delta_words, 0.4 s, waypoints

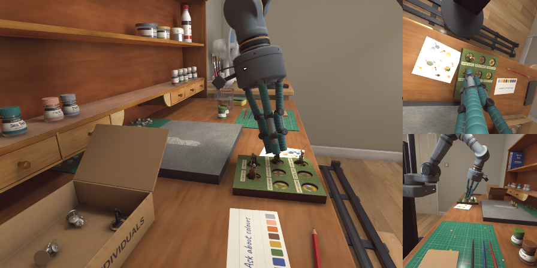R 153 189 463, 20 94 -27, 67 -33 -66, 17. Base. Camera 245, -1 32 95, 100 2 0

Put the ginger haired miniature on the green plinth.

R left 28 up 40 away 24 tipnear 1 ccw 6 tipleft 3 B500500500
